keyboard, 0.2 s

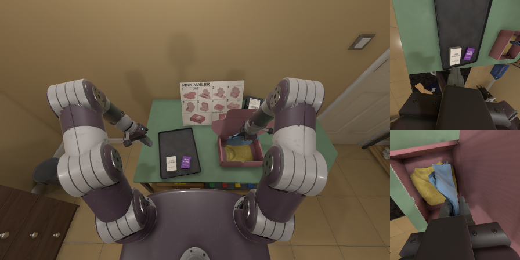R 280 696 453, 6 96 28, 0 -28 96, 22. L -235 665 388, 45 89 -8, 89 -45 0, 0. Base. Head 0 54. Camera 1600, 0 81 58, 100 0 0

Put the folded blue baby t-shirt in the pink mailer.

R> d2 r22 w9 x22
